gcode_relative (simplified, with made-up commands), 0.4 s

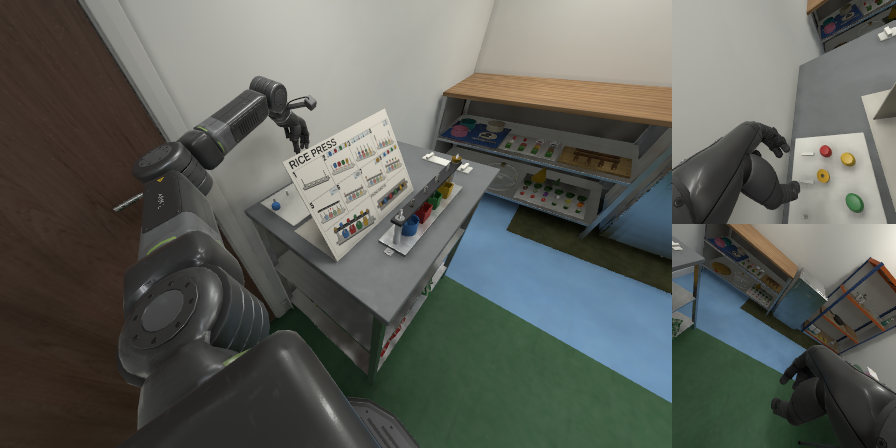R 474 -369 324, 1 0 -100, 100 0 1, 12, tips 14 28 125, 15 66 126, 6 43 74, -10 41 66, -22 39 60. L 452 714 175, 0 0 -100, -79 -62 0, 43, tips 15 -18 124, 23 -76 125, 6 -76 125, -10 -40 66, -21 -39 59. Base. Head 50 41. Camera 96 65 520, 42 58 -70, 76 -64 -8

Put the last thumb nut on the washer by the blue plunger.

T1 G91 G1 X0.0 Y0.4 Z0.1
T2 G91 G1 X5.9 Y-4.1 Z-75.2 A-1.5 B-0.7 C-0.3 S42.6
